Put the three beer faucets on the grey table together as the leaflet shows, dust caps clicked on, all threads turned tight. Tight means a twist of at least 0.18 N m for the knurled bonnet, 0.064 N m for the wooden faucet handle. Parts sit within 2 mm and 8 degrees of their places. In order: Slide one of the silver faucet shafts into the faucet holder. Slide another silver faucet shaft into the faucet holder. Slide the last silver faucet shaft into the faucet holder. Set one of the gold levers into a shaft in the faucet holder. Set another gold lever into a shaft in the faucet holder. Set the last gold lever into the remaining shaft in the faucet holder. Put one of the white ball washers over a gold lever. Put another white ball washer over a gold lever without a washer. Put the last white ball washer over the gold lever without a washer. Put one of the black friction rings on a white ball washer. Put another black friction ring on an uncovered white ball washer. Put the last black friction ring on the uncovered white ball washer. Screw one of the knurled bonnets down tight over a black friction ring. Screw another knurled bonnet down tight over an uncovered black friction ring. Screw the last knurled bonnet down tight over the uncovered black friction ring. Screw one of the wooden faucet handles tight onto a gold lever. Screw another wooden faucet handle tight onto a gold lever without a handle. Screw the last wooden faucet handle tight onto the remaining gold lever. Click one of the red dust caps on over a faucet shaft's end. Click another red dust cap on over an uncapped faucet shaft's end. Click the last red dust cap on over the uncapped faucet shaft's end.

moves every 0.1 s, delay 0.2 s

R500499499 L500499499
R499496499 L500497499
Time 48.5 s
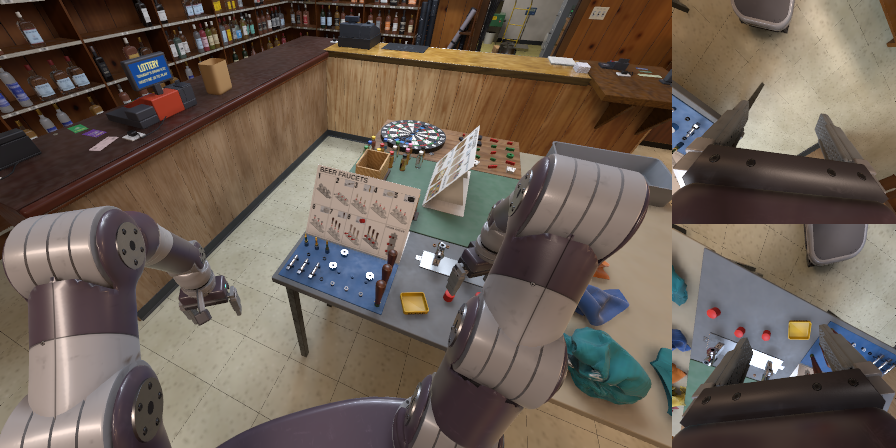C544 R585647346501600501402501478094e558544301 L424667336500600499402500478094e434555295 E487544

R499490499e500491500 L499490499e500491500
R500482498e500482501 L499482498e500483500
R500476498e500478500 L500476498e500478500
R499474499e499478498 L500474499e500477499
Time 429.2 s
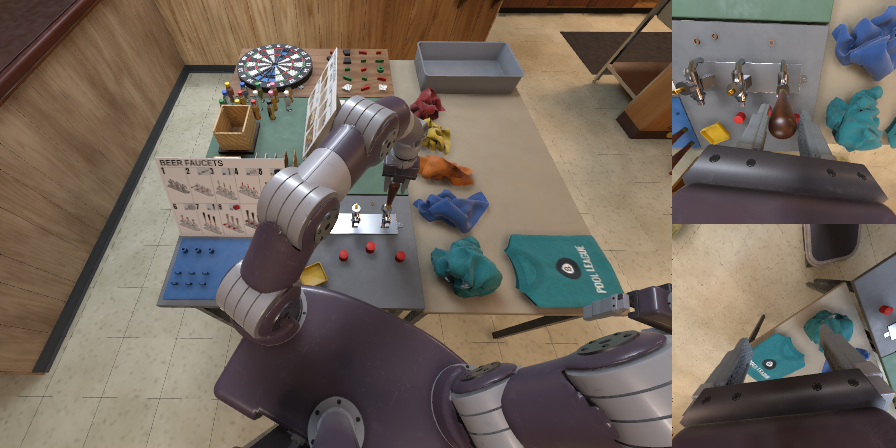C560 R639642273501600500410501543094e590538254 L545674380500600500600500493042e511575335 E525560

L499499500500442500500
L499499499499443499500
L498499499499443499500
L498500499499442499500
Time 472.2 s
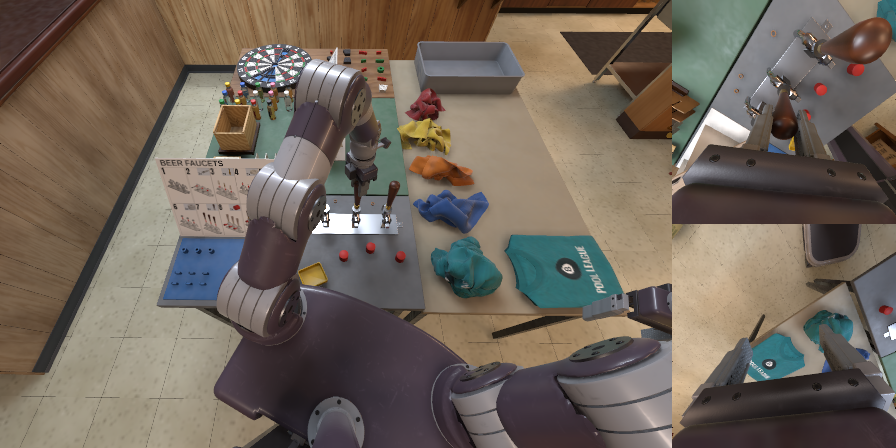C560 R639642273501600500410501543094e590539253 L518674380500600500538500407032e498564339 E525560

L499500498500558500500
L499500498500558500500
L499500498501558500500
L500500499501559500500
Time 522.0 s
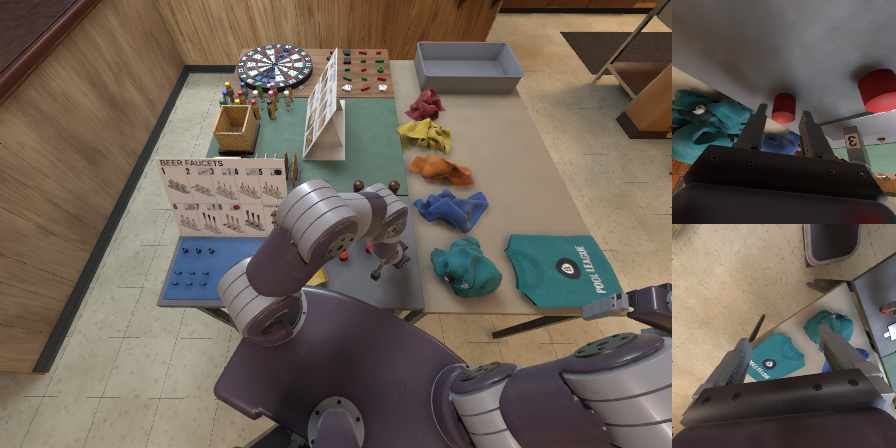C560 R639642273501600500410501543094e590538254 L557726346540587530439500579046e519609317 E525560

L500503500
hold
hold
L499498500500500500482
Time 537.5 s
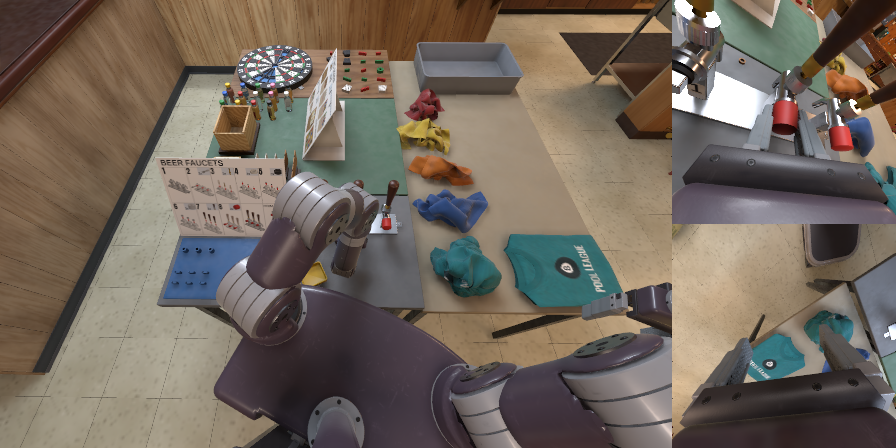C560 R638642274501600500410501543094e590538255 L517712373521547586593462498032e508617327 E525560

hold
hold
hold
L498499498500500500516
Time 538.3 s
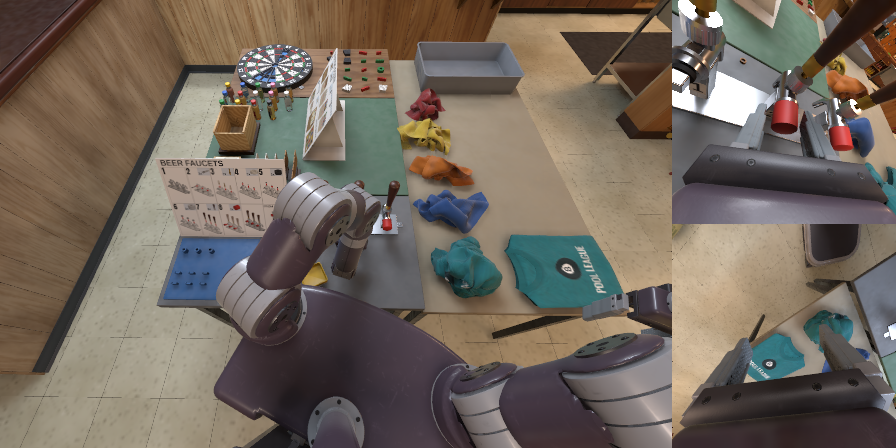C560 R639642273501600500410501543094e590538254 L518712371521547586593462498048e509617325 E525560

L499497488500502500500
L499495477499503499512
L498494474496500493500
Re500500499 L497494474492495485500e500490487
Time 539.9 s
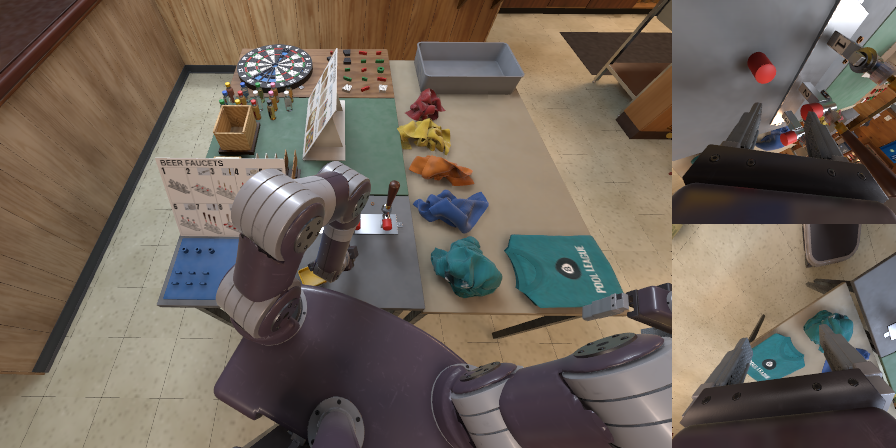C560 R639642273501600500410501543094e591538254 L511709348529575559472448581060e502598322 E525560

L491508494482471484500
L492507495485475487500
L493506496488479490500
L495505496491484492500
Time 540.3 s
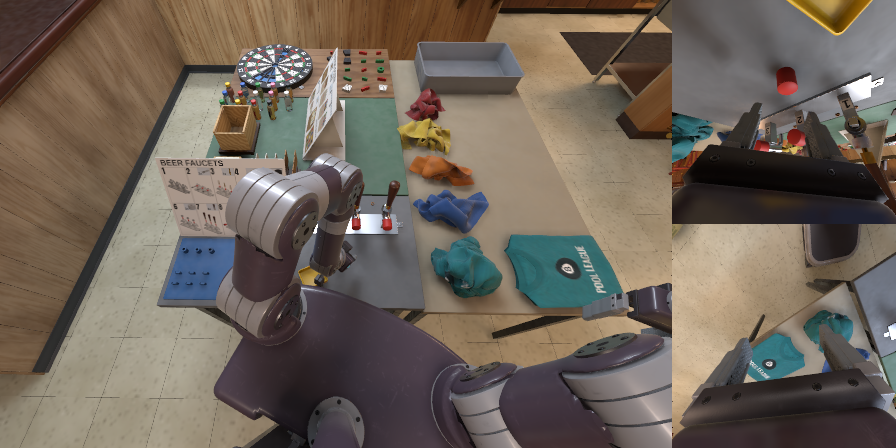C560 R639642273501600500410501543094e591538254 L508712345526583549427484567060e499596325 E525560

L496503497494490495500
L497501499497495498500
L498500499499498499500
hold
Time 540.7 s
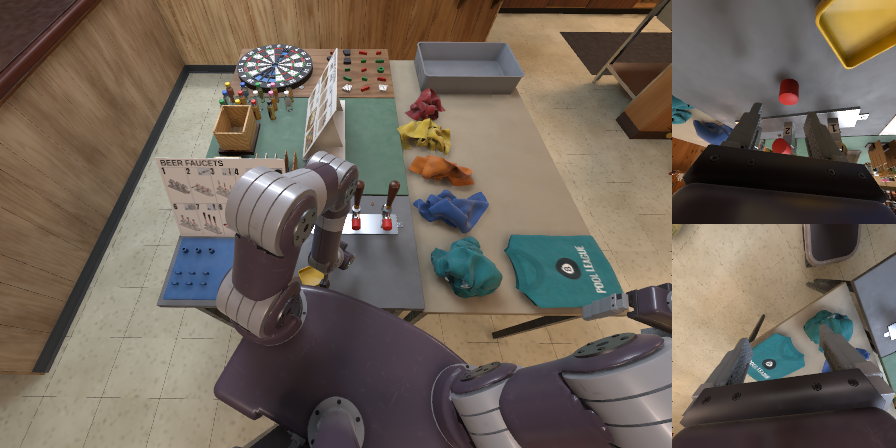C560 R639642273501600500410501543094e591538254 L506714343525586544414499551060e497596327 E525560

hold
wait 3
L499511503500499500500
L499523507500498500486
L500527508
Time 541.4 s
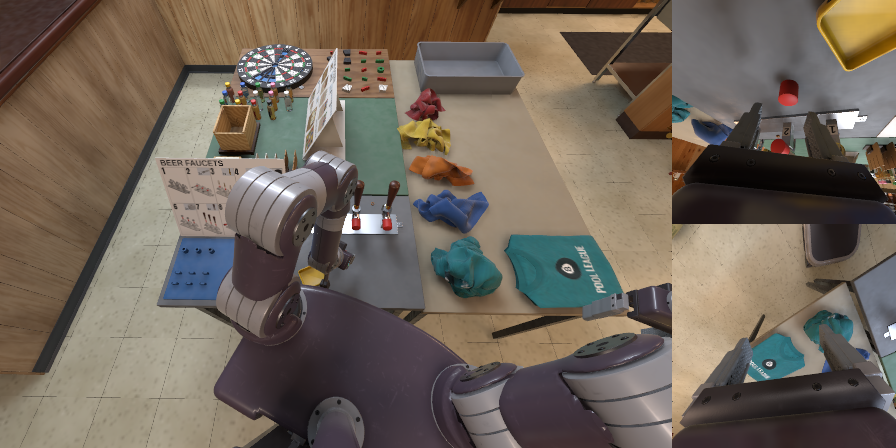C560 R639642273501600500410501543094e591538254 L506714343525586544413500550060e497596327 E525560

L502527509
L502520507
L501513504
hold
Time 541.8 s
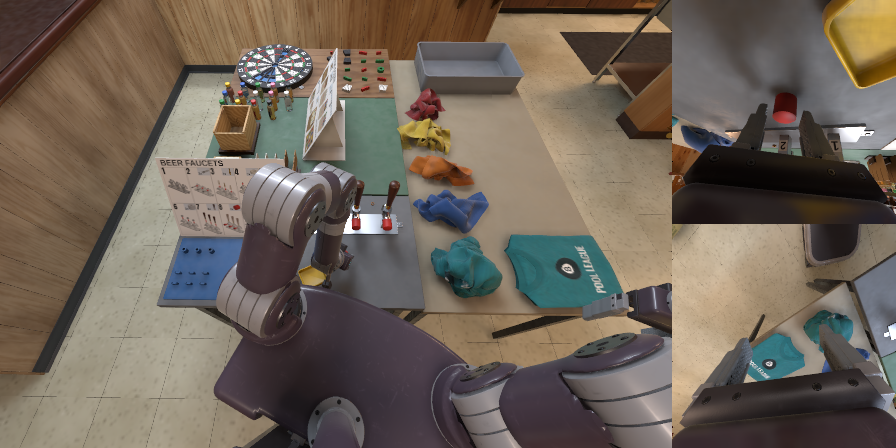C560 R639642273501600500410501543094e591538254 L507726347524586544412500548046e497607329 E525560

L499501499
hold
L499499500500500500481
hold
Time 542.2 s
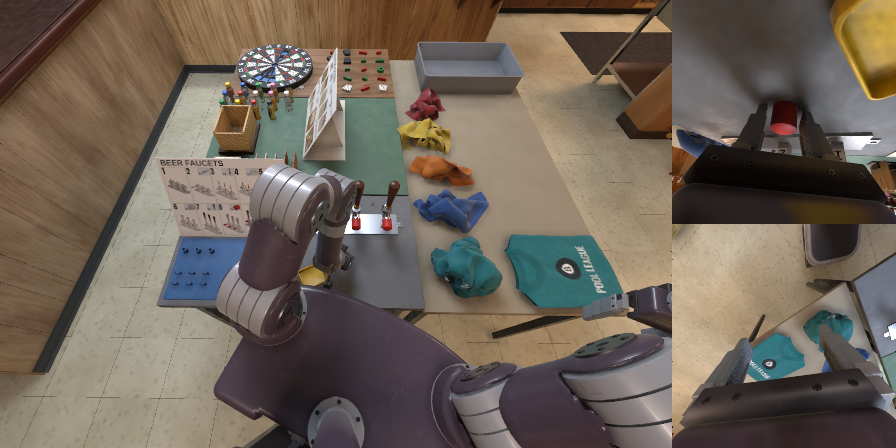C560 R639642273501600500410501543094e590538254 L507729348524587544412500548046e497611330 E525560

hold
hold
hold
hold
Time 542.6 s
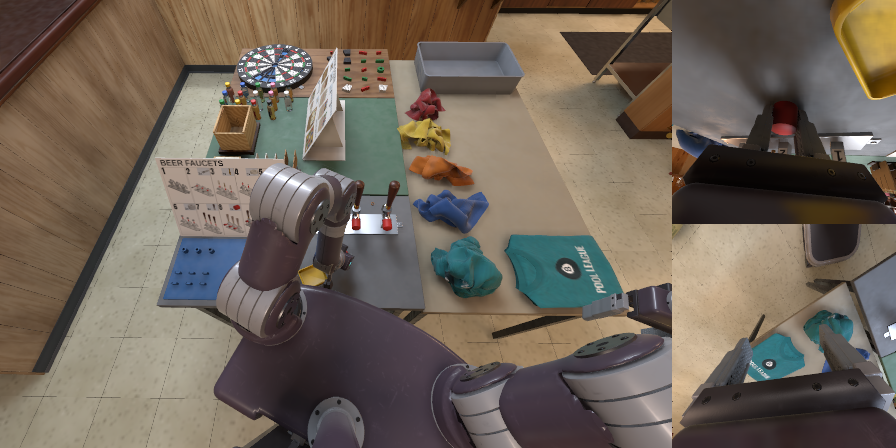C560 R639642273501600500410501543094e591538254 L507729348524587544412500548032e497611330 E525560

L499488500501500499500
L499476500503500499500
L497471500506504501500
L494471501509511504500
L492477502514521511500
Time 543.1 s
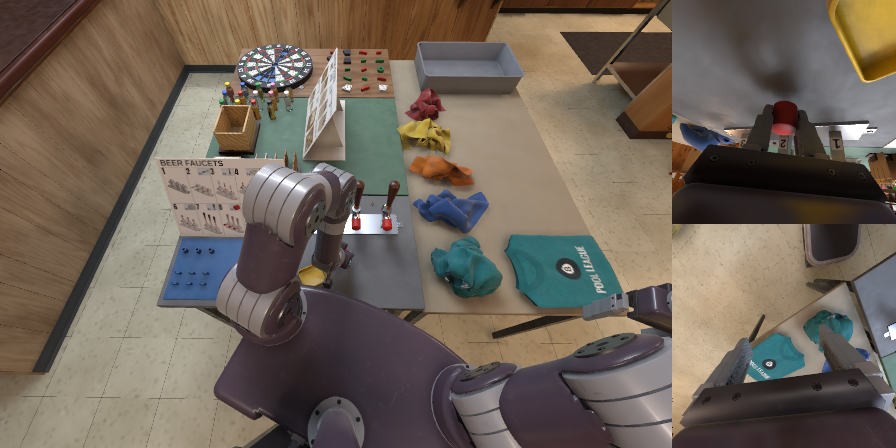C560 R639642273501600500410501543094e591538254 L507723348525585546413499549032e497606329 E525560

L491485502519529518500
L489488502521532522500
L488489502522533524500e493505502
L488491503522531526500e494509504
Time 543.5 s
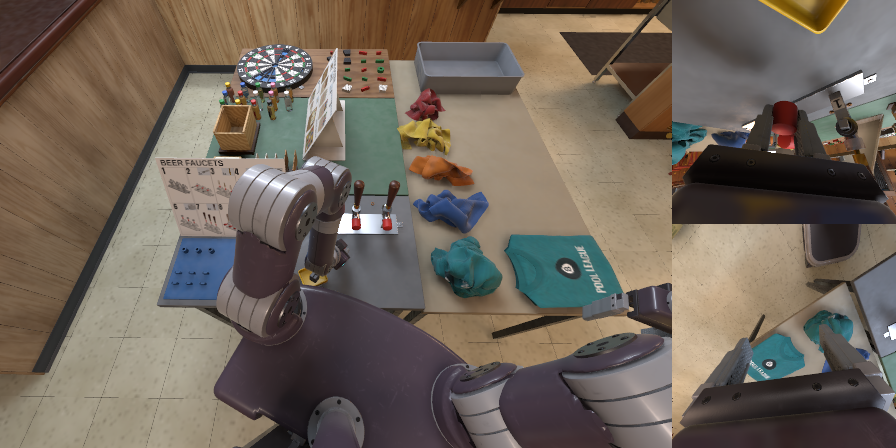C560 R639642273501600500410501543094e591538254 L504714350527579556438470572032e494600328 E525560

L487494505522529527500
L487496506522528529500
L488498507522527530500e495517505
Re498501499 L489499508521526532500e496519506
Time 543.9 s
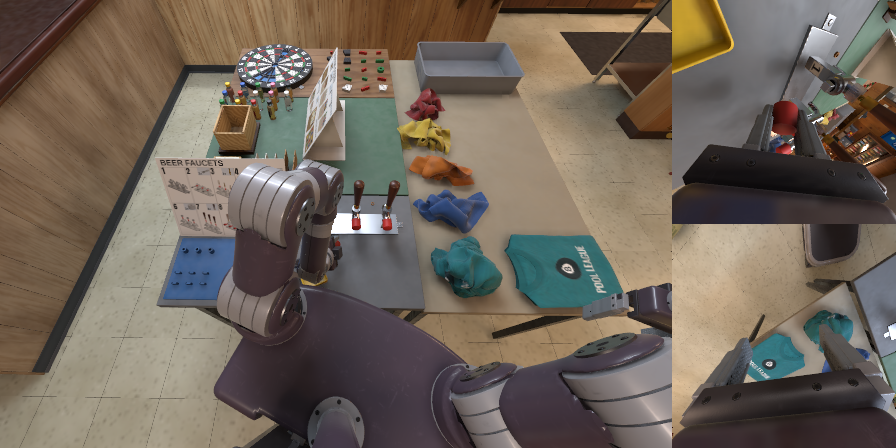C560 R639642273501600500410501543094e591538254 L499710351527569567494432573032e491603329 E525560

L489501509521524533500
L489502510520522532500
L489503510519521533500
L490502508517517530500
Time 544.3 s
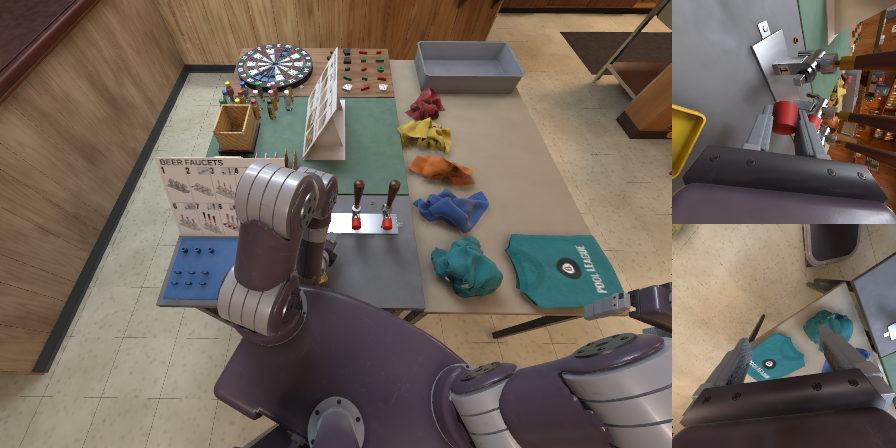C560 R639641273501600500410501543094e590538254 L495710355524559577554426540032e488610331 E525560

L492502506514514526500
L494502505510510520500
L495501504508507515500
L496500502505504510500
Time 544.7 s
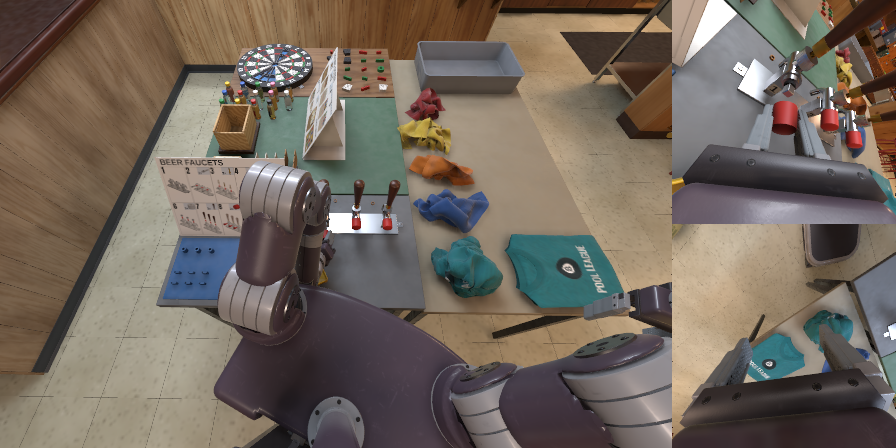C560 R639641273501600500410501543094e590538254 L491711359522549584587451507032e485617331 E525560

L497499500502502505500
L499500499501501502500
hold
hold
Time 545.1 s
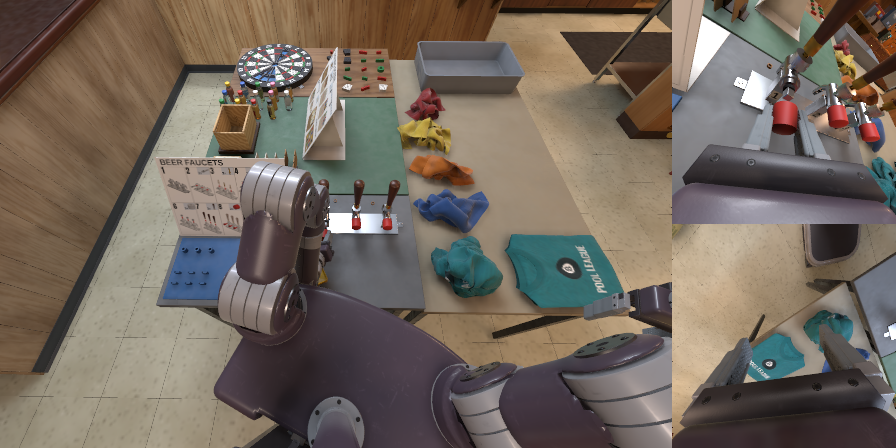C560 R639641273501600500410501543094e590538254 L490712360520547586593463499032e484619331 E525560

hold
hold
hold
L499499499
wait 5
L500499508
L500499516
L500499517
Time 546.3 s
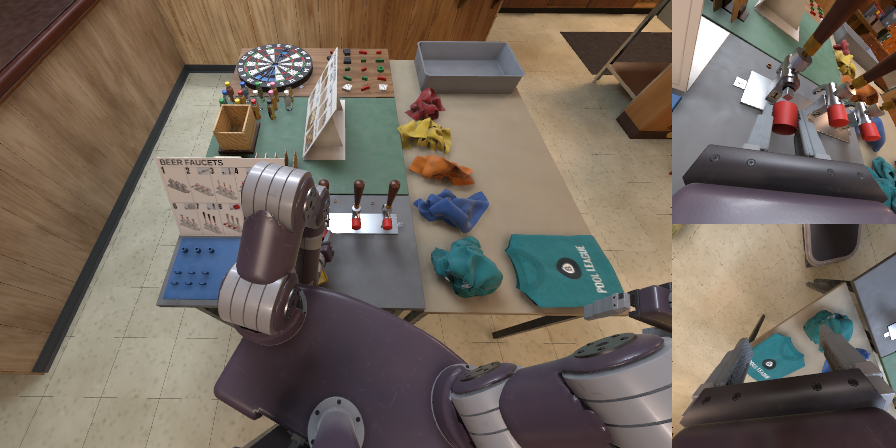C560 R639641273501600500410501543094e590538254 L490712360520547586593463498032e484620330 E525560

L500498514
L499498511
L499499510
L499499509
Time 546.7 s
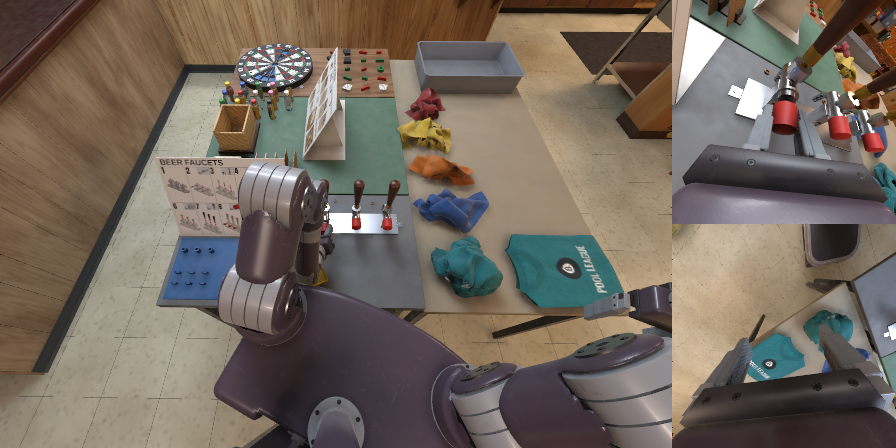C560 R639641273501600500410501543094e590538254 L491712367520547586593463498032e483618333 E525560

L500499508
L499499507
L499500502
hold
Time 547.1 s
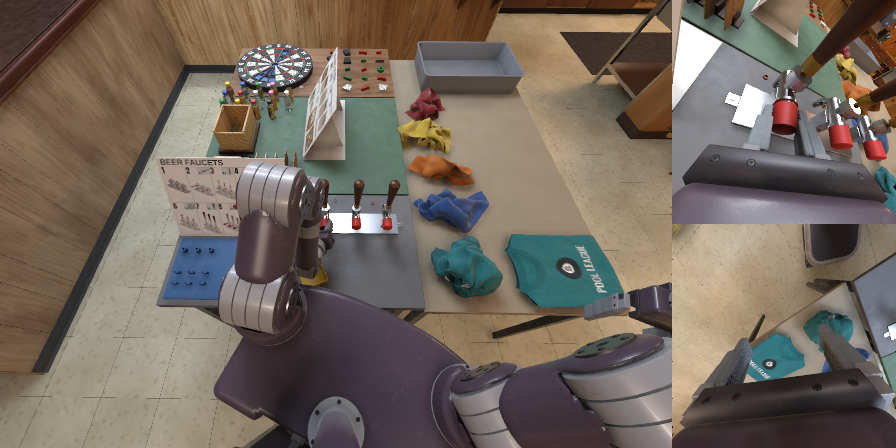C560 R639641273501600500410501543094e590538254 L491711372520546586593463498032e482617334 E525560

hold
L499499504
L499499506
L499499508
L499499509
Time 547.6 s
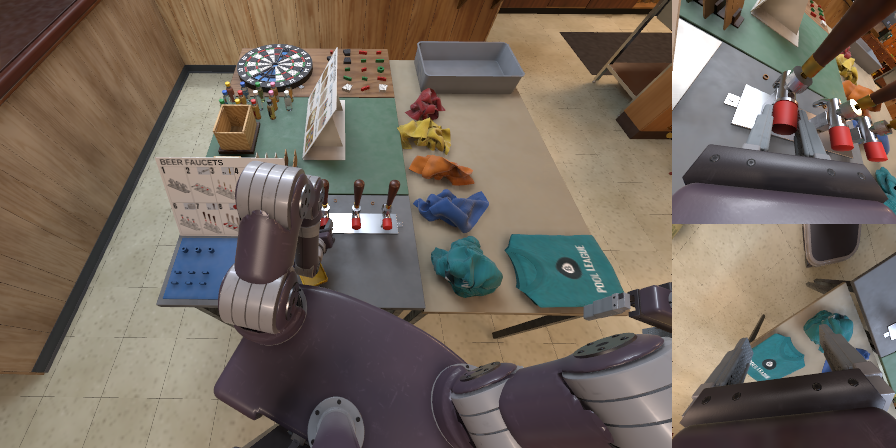C560 R639641273501600500410501543094e590538254 L491712372521547586593463498032e482617335 E525560

L499500509
L499500508
L499500502
L499500496
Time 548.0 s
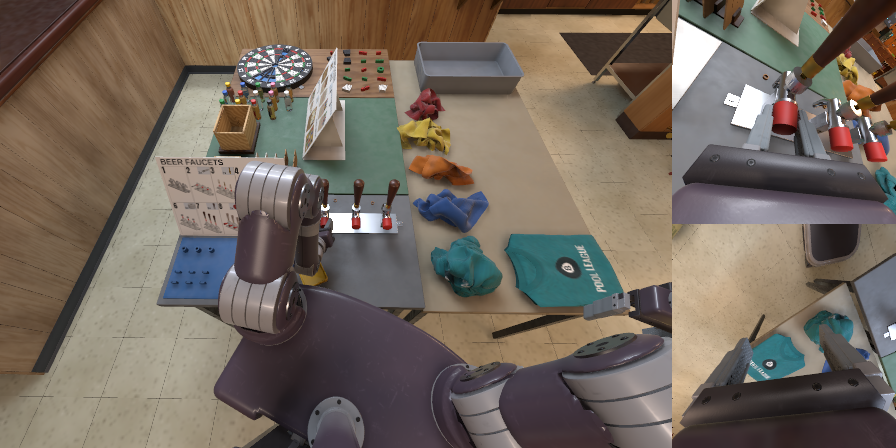C560 R639641274501600500410501543094e590538255 L491711373521548586593463499032e481617336 E525560

L499500495
hold
hold
L499500497501500500516
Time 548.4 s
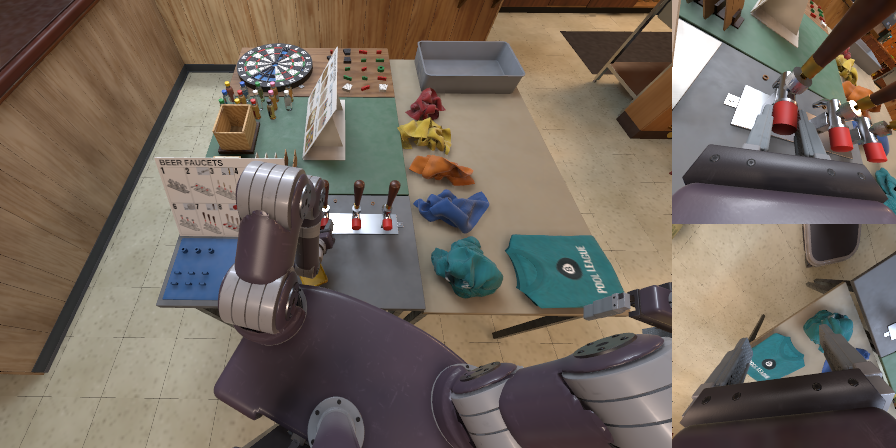C560 R639641273501600500410501543094e590538253 L491711371520547586593462499032e482617333 E525560

L499500498
hold
hold
hold
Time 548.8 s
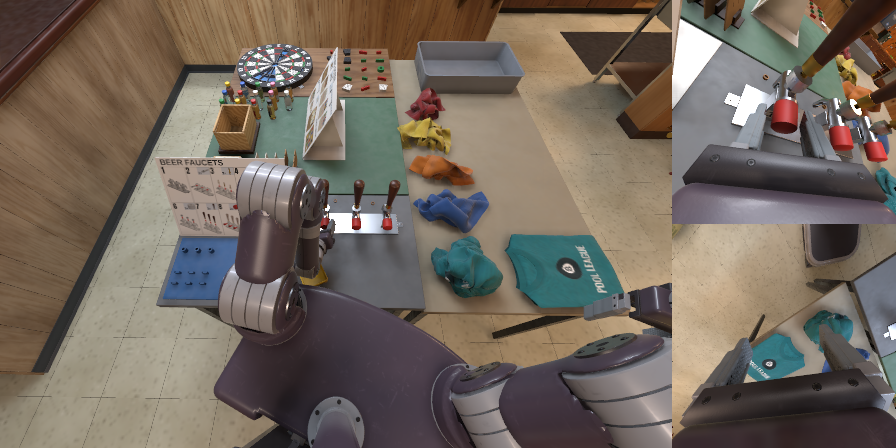C560 R639641273501600500410501543094e590538254 L491711371520546586593463498048e482617334 E525560

L499497488
L495494476499499500500
L479491473496494501500
L462490477493489501500
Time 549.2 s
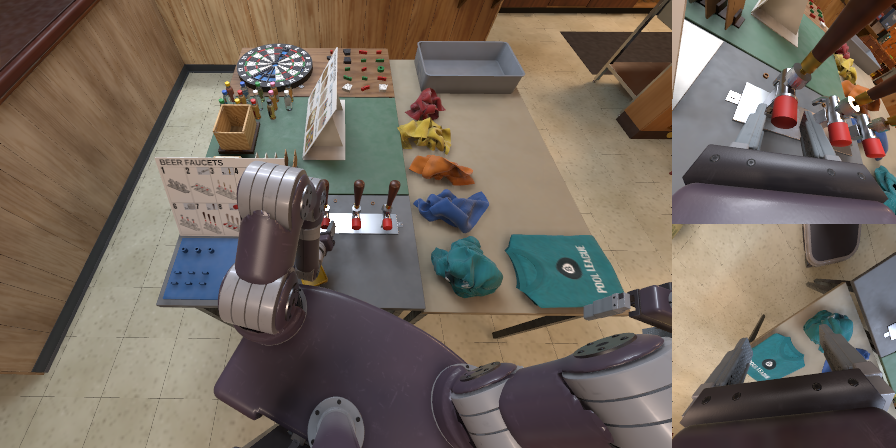C560 R639641273501600500410501543094e590538253 L491711368520547586593463499048e482617333 E525560

L446490484491483501500
L437490490489479501500
L439490492489479500500
L447491492490481499500
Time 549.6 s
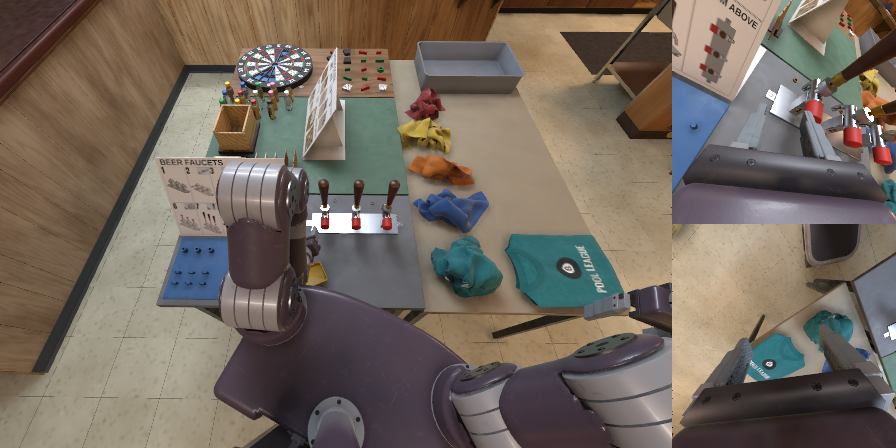C560 R639641273501600500410501543094e590538254 L473707360503557582591465521048e474610333 E525560

L457492493492484499500
L468494494494488499500
L479496496496492500500
L488498498498496500500
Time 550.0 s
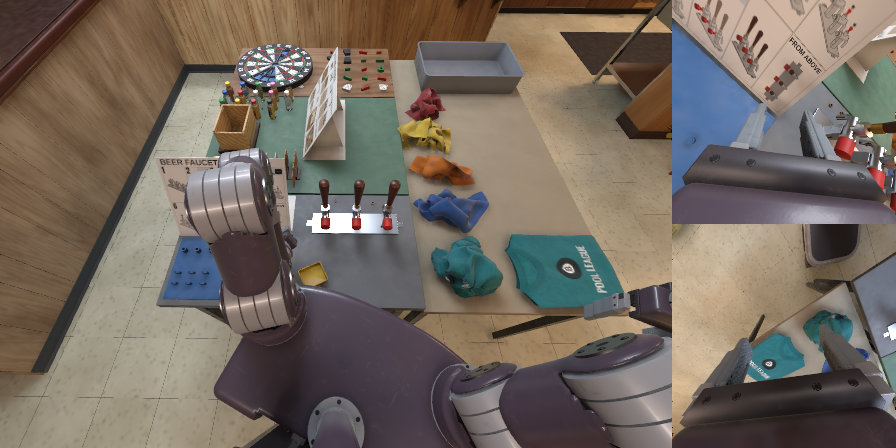C560 R639641273501600500410501543094e591538254 L453703357484567572582468547048e459599333 E525560

L494499499499498500500
hold
hold
hold
